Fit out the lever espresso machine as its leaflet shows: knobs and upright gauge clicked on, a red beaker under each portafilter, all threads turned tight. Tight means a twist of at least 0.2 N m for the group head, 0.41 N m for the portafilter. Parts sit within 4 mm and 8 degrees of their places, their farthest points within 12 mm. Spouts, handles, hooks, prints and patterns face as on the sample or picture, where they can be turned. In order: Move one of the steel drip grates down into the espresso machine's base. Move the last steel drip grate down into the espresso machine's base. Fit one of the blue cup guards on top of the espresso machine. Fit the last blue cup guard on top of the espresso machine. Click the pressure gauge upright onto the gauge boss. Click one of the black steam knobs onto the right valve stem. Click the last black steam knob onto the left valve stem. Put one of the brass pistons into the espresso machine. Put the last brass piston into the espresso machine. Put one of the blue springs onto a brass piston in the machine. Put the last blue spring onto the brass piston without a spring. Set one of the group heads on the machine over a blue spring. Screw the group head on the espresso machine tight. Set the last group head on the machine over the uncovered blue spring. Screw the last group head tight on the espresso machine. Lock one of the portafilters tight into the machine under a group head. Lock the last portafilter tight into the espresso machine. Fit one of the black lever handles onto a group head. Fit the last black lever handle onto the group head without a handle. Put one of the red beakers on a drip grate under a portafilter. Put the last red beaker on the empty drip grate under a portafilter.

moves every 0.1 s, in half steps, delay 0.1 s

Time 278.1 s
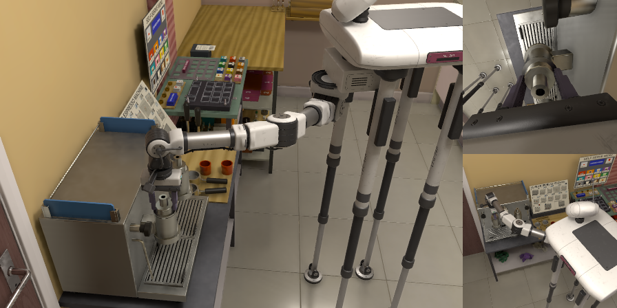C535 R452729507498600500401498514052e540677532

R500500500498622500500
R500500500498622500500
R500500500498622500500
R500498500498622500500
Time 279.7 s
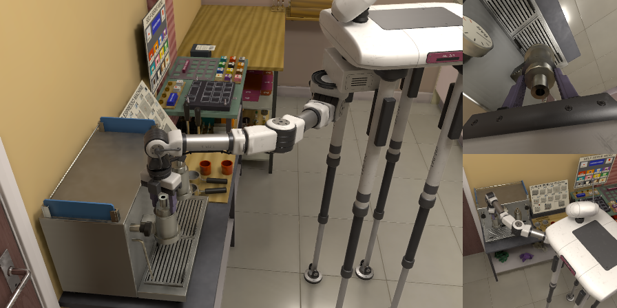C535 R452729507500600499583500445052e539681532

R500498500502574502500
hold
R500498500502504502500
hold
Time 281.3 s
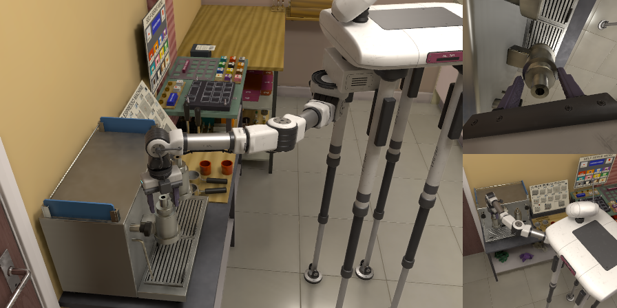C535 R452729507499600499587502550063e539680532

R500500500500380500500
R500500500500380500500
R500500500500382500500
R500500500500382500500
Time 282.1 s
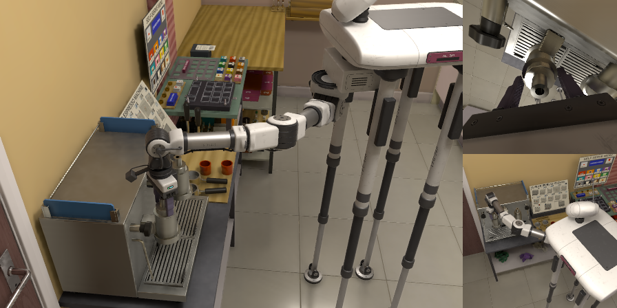C535 R452729507498600499438500578063e540678532

hold
hold
R500498500500500500460
R500498500500506500490
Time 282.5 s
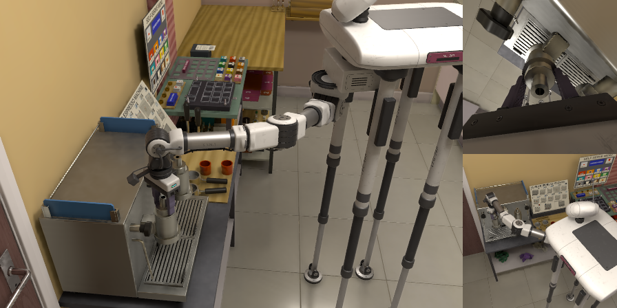C535 R452729507498600499429500570052e540678532

R500498500500542500490
R500498500500582500490
R500498500500602500500
R500498500500604500500
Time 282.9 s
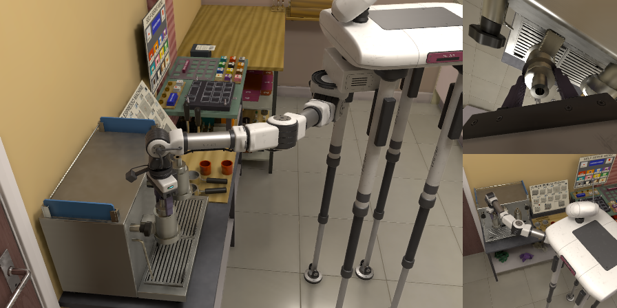C535 R452729507498600499453500588052e540678532

R500498500500604500500
R500498500498604500500
R500498500498604500500
R500498500498606500500
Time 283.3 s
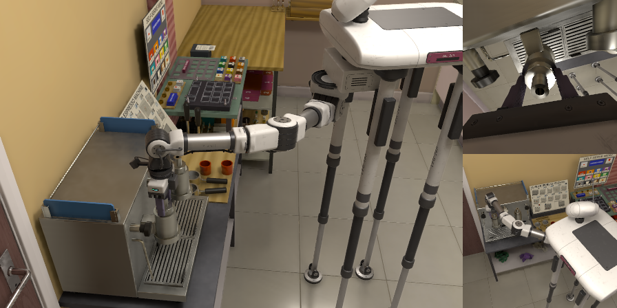C535 R452729507498600500527500596052e540679532

R500498500498606500500
R500498500498608500500
R500498500498602500500
R498498504498586500500
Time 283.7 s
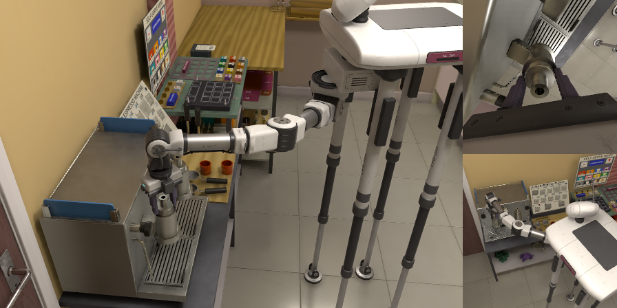C535 R452729506499600500583501555053e539680532

R498500504500554500500
hold
hold
hold
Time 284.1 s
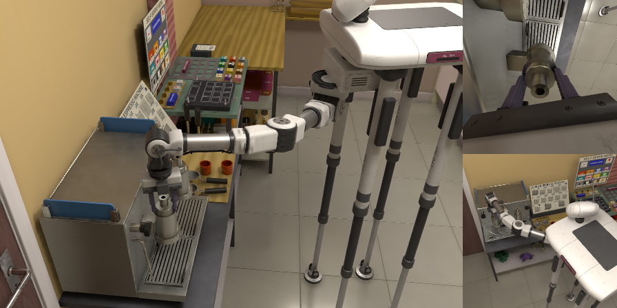C535 R452729507499600500598501522052e539680532

R500500500500504500500
R500502502500500500513
R500502502500498500500
hold
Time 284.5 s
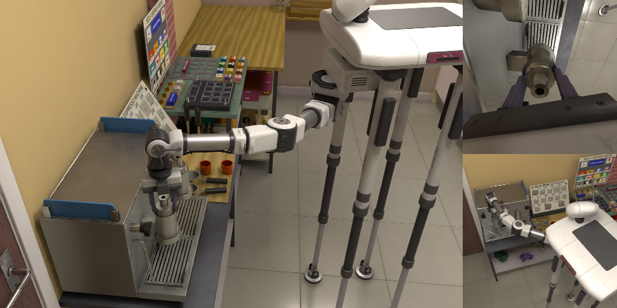C535 R452729507499600500598501521052e539680532

hold
R502500498
hold
R500496500
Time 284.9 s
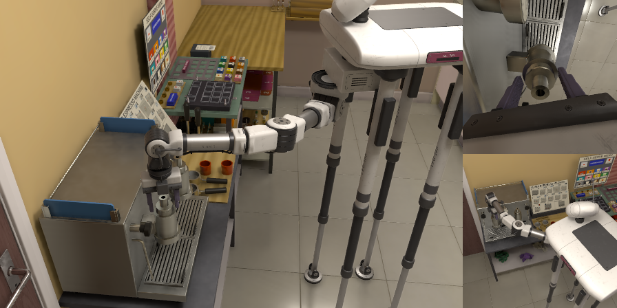C535 R452729507499600500598501522065e539681532

R500476500
R500454500500500500473
R502442502
R504444506500498500500
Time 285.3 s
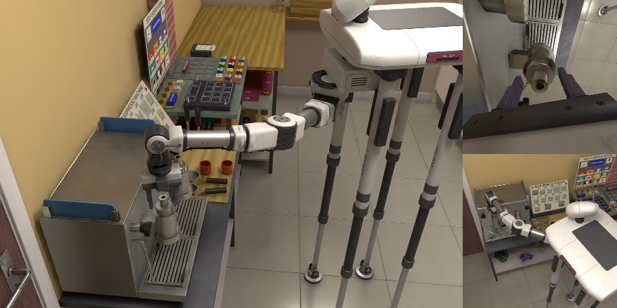C535 R452724507499600500598501522065e539678533

R511454517500494502500
R522468533502490504500
R538486557501482508500
R551500577501476510500
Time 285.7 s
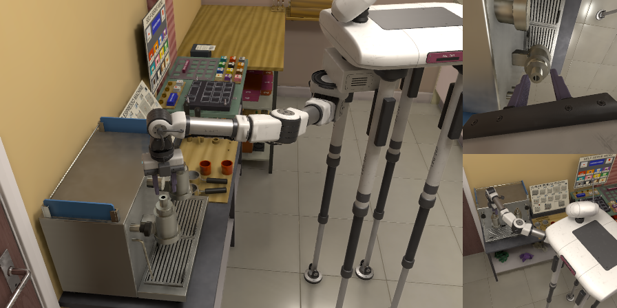C535 R454714511497600500597503526038e543673532

R556514590503474510500
R554524592505472512500
R550534593505472512500
R548538593507472510500
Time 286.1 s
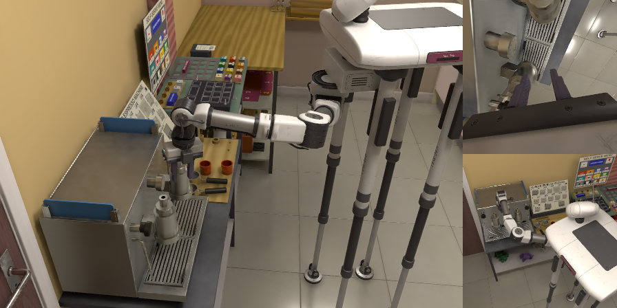C535 R466717528489599500590510543038e562672523

R544544593507472510500
R538548593507472510500
R532554592507472510500
R528558592509474511500
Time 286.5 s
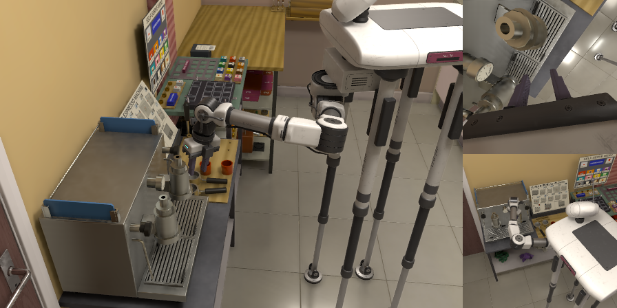C535 R476725548481598501578515561038e573674520

R522562592509474511500
R516564589509474511500e490526495
R512566589509474511500e480528497
R508566589509474511500e468530500
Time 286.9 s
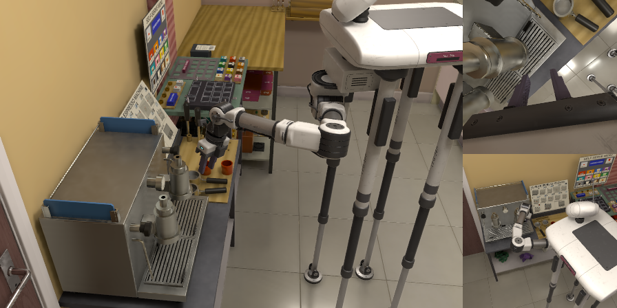C535 R481738567473596503563516576038e574678518

R504566590509474511500e454538503
R502564590509476511500
R502564590511476511500
R502564590511476511500
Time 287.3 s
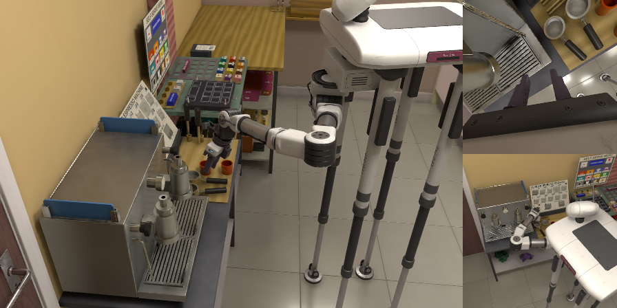C535 R483752587465594504547514587038e565685519

R500564592511476509500
R500564592513474509500
R498564590513474511500
R498564590513476511500
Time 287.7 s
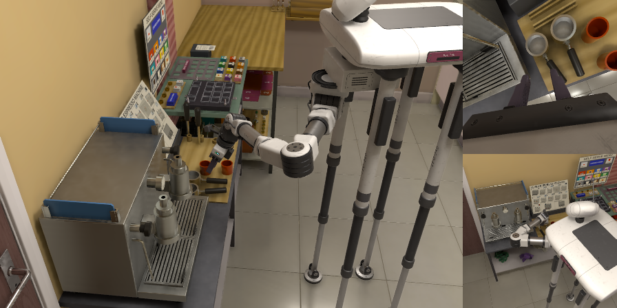C535 R483766606458591505530508595038e550699524

R497562582511480509500
R498558568509482509500
R497548544508488506500
R496536524
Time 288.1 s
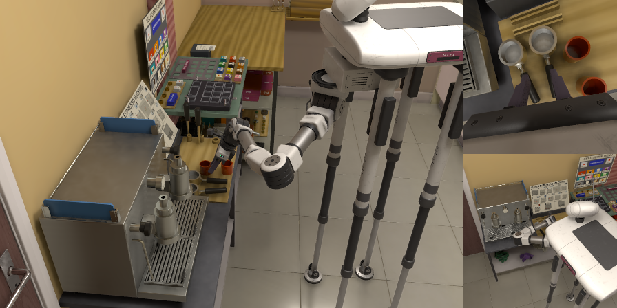C535 R483779623451587506514502599038e538717534

R497520508
R500506502500500500500
hold
hold
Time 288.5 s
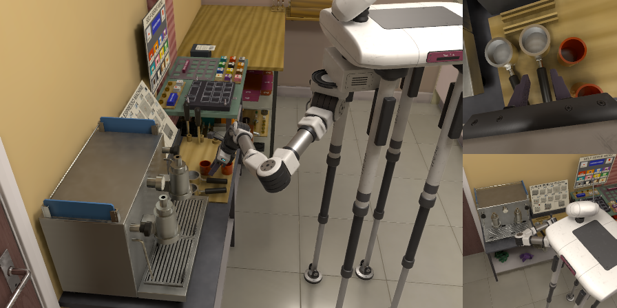C535 R482784627450586506512500599038e537722537

R492518501
R484538503
R486550503
R490548501500498500500
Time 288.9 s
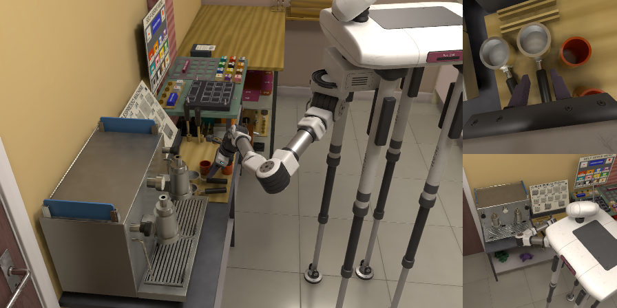C535 R480789627450587506512500599038e536723538

R496542502
R498534502
R502520500
hold
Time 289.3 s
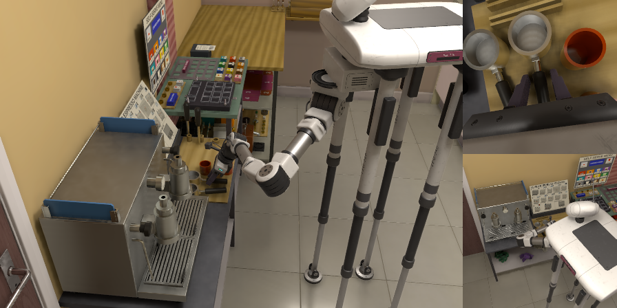C535 R480798627450587506511500599038e536728540

R500500500
R500500500500500500462
hold
hold
hold
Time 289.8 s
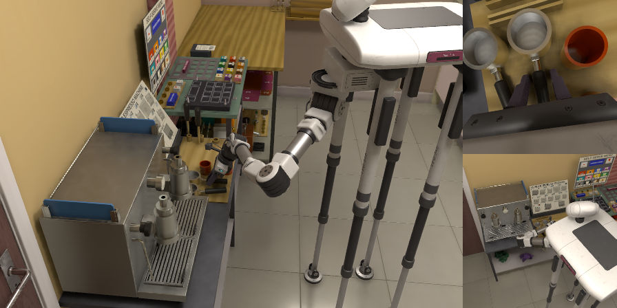C535 R480798627450587506511500599037e537729540

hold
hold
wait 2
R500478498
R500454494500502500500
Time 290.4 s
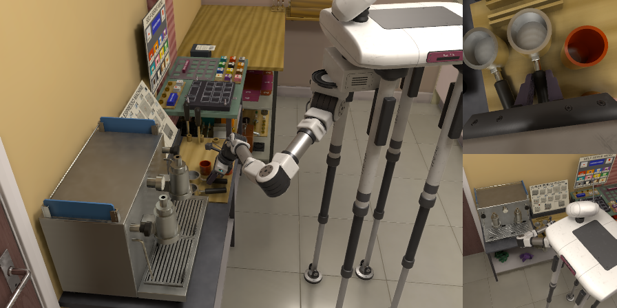C535 R480798627450587506511500599023e537729540

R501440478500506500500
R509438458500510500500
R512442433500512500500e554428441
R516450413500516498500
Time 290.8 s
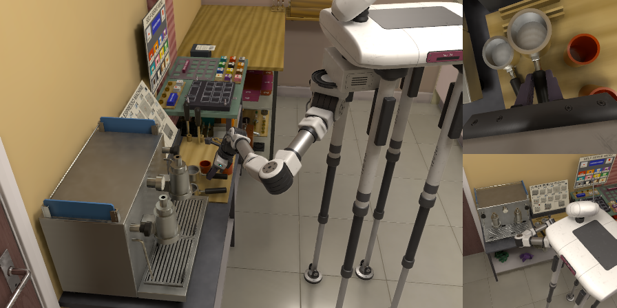C535 R480787623451587507515500599023e540721534

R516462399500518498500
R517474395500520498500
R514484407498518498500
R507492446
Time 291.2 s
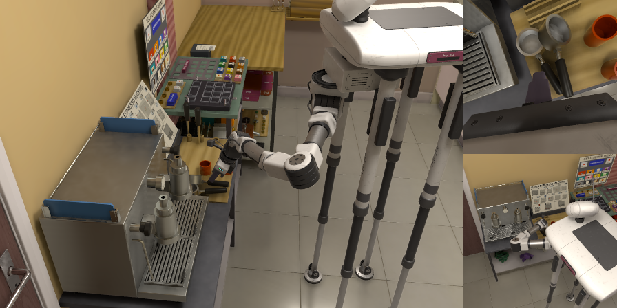C535 R484779602453587514528500596000e559704521

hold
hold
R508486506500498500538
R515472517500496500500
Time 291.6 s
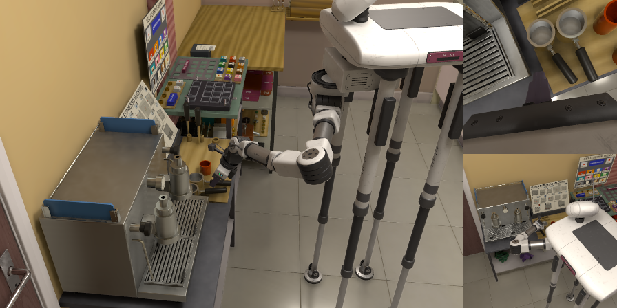C535 R484778596454588515532501595000e565699519

R517470541500490500500
R514480567500484502500
R506500589502480502500
R498518596502478502500
